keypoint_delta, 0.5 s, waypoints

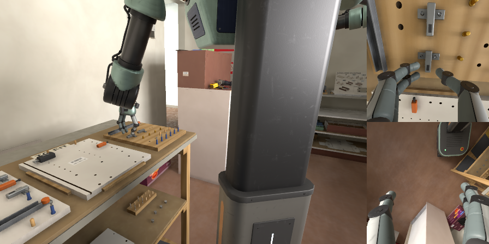R 495 113 945, 0 100 0, -99 0 -17, 126, tips 0 -75 146, 12 74 147, -12 74 147. L -272 327 932, -4 100 2, 88 4 -47, 31, tips 0 24 145, 12 -24 147, -12 -24 147. Base. Camera 393, 0 29 96, 100 0 0

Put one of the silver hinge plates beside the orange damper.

R499500500 L499507500492500504508501496t500496500i500504500m500504500 B500500500
